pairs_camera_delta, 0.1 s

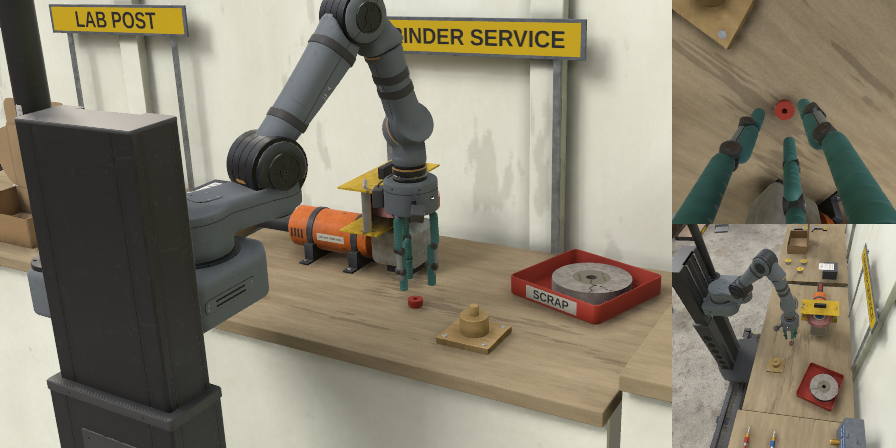R 151 102 1770, 7 94 33, -70 29 -66, 48. Camera 753, -6 -94 -33

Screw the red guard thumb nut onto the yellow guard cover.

position x=+0 y=+11 z=+5 rotation rx=+0.0 ry=+0.2 rz=+0.0
